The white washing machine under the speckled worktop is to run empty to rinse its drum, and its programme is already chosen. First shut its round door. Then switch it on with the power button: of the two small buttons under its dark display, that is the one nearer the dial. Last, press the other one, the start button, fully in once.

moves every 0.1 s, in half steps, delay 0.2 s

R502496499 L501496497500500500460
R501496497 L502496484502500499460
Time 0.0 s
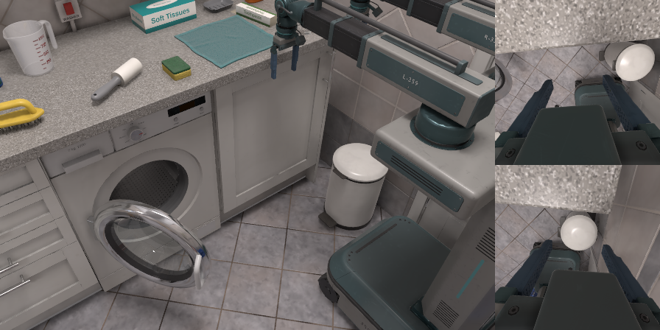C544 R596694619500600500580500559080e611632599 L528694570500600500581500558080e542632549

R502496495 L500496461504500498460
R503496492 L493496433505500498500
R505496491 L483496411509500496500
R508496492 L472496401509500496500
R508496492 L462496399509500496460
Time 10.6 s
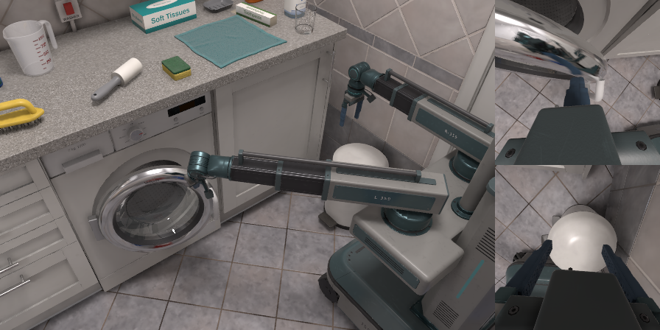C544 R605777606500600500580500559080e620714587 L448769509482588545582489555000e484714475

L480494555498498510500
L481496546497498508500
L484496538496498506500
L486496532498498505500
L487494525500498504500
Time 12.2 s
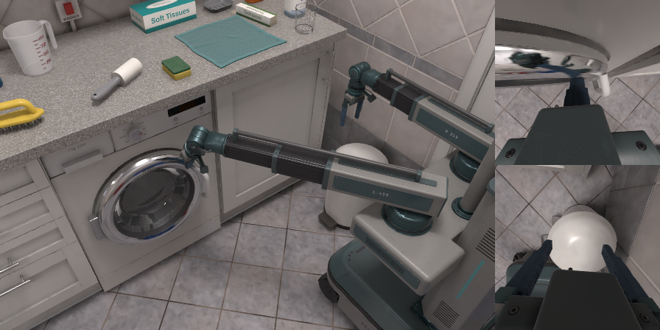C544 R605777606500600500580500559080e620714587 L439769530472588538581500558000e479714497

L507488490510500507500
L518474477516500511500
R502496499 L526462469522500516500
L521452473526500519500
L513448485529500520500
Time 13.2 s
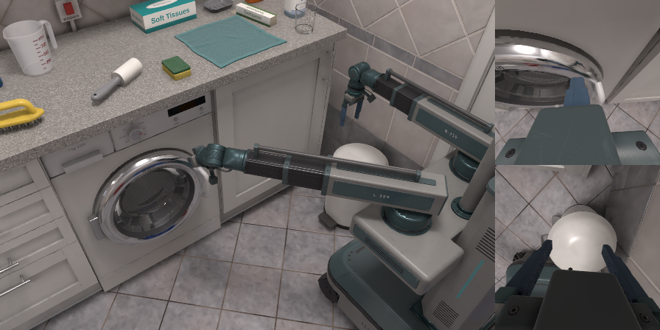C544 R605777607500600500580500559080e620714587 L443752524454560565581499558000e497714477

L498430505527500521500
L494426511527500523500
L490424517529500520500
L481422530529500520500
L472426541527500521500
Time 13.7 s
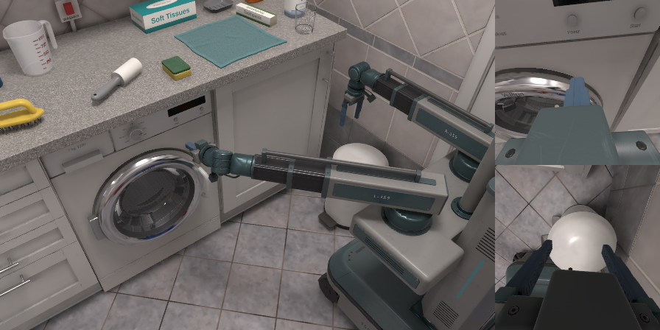C544 R605777607500600500580500559080e620714587 L442735527445532577581500558000e501714473

L472440545522500516500
L476456539516500511500
L484474522
hold
L502494499
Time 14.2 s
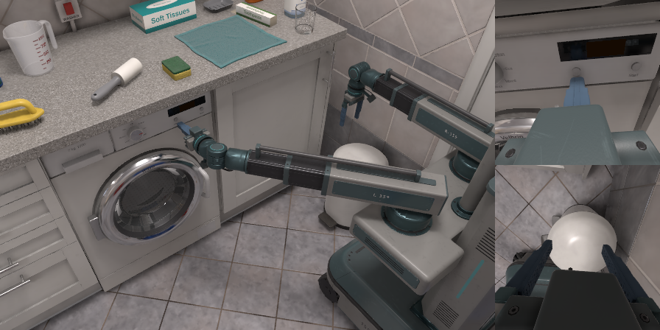C544 R605777607500600500580500559080e620714587 L435722536442512581581500558000e496714479

hold
L503496501
L498496510
L495496519
L495496518
L495496509
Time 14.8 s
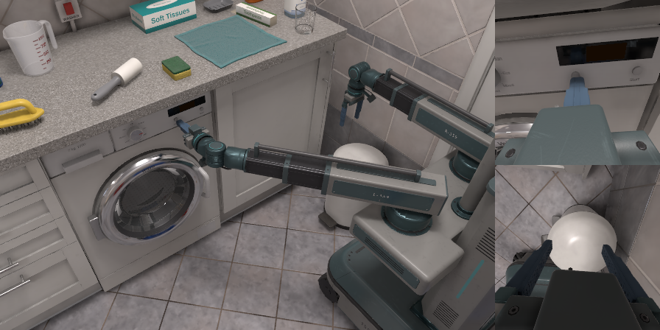C544 R605777607500600500580500559080e620714587 L435722539442512581581500558000e495714481

L498496505500502500500
L498496505
L498496505
L498496505
L496496506
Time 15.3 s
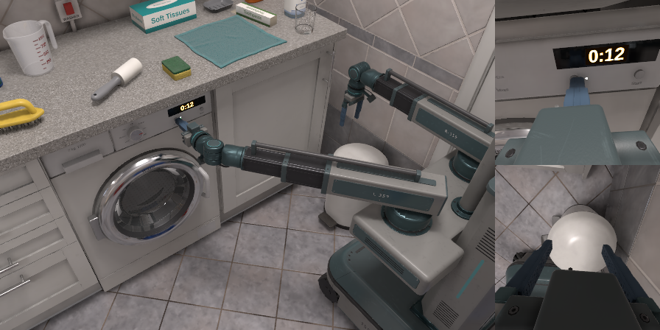C544 R605777607500600500580500559080e620714587 L434722540443512581582500558000e493714482

L495496509
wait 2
R500498500 L505498496
L516500486499500498500
L542500492
L564498507
L577496527
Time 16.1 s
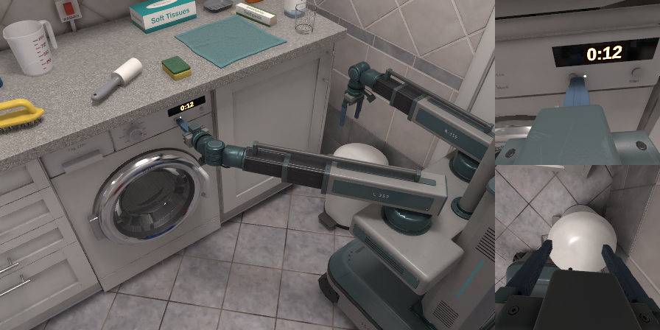C544 R605777607500600500581500559080e620714587 L439723540443513581582499558000e497714481

L576498543
L567498549
L552496549
L528496540
L505496531
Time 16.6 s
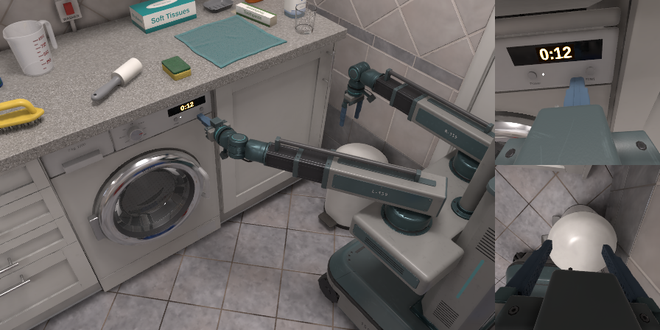C544 R605777607500600500580500559080e620714587 L455723550443513581582499558000e514714489

L495496518
L495496509
L497496503
L498496505
L498498505
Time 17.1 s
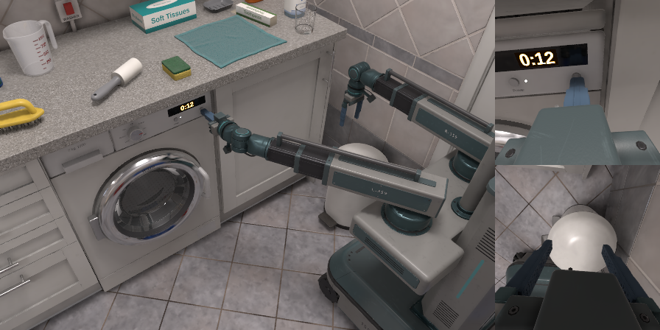C544 R605777607500600500580500559080e620714587 L455723554443513581582499558000e513714493

L497498503
L496498506
L497498503
L511498486
L523498468
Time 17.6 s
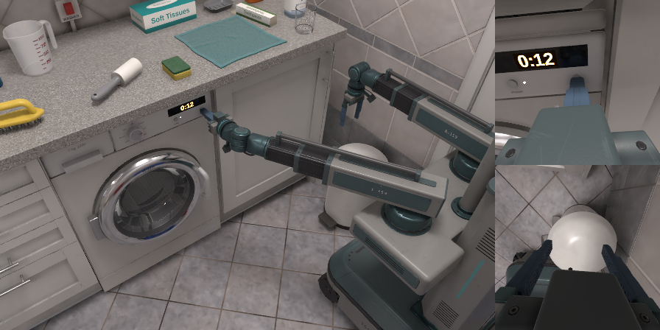C544 R605777606500600500580500559080e620714587 L454723555443513581582499558000e513714494

L520496471
L510496487
hold
hold
hold
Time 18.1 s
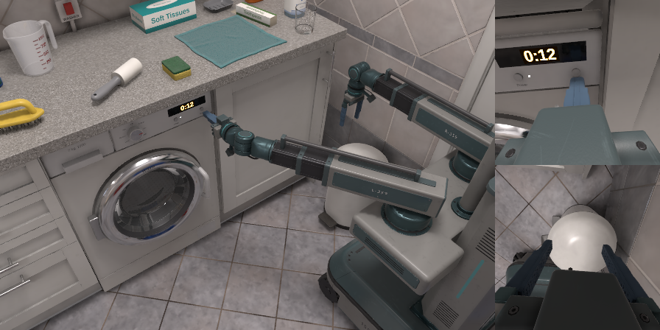C544 R605777607500600500580500559080e620714587 L457723551443513581582499558000e516714490

hold
L501496497502500499500
hold
hold
L502496499
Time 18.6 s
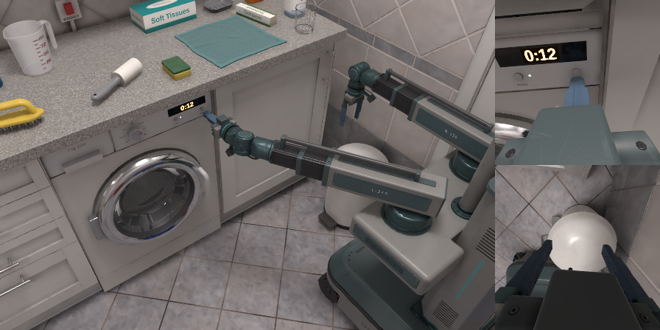C544 R605777607500600500580500559080e620714587 L457723551443513581582498558000e516714490

hold
hold
hold
hold
L512496484500500500540
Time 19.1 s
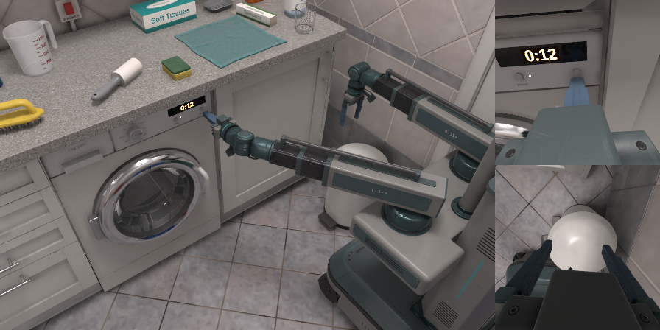C544 R605777607500600500580500559080e620714587 L457723551443513581582498558000e516714490

L526496465500500500540
L540496447500500500540
L546498436500500500540
L550496430500500500540
L547496433500500500540
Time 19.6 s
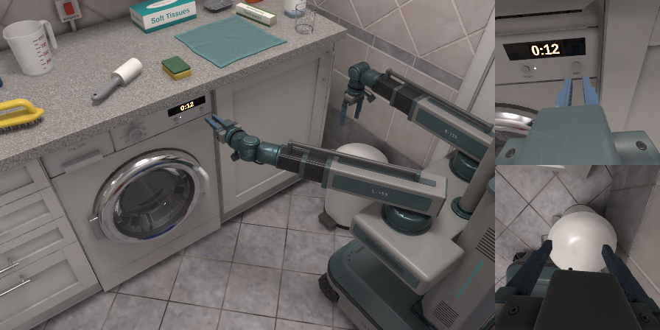C544 R605777607500600500580500559080e620714587 L466723539443513581582498558038e524714481

L541496445500500500535
L532498458
L516498478
hold
hold
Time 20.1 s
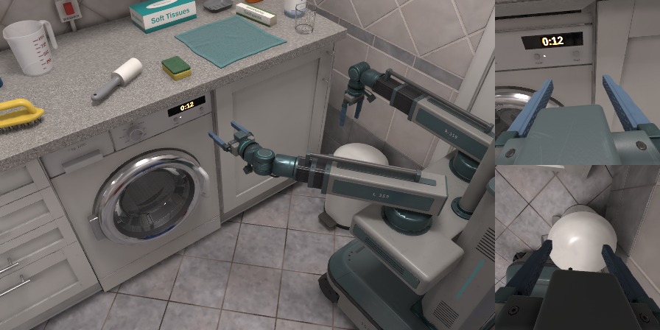C544 R605777607500600500580500559080e620714587 L473723528443513581582498558080e533714470

hold
hold
hold
hold
hold
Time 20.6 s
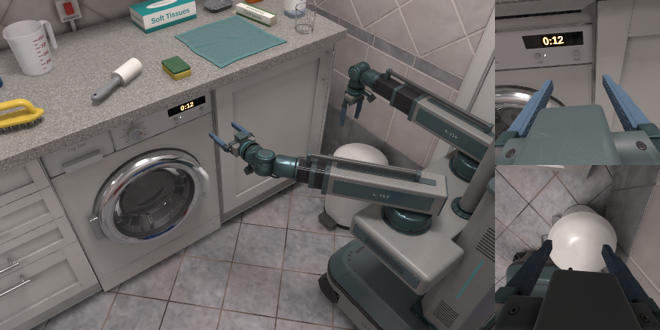C544 R605777607500600500580500559080e620714587 L473723528443513581582498558080e533714470

hold
hold
hold
hold
hold
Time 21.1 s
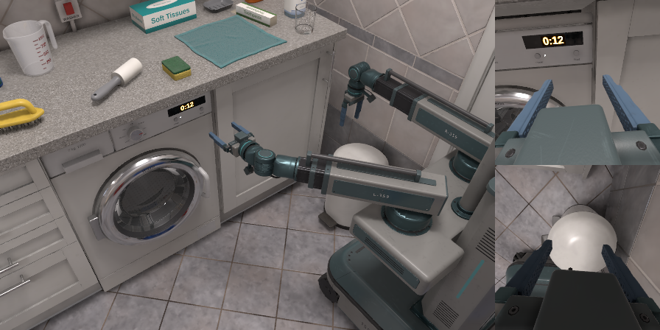C544 R605777607500600500580500559080e620714587 L473723528443513581582498558080e533714470

hold
hold
hold
hold
hold
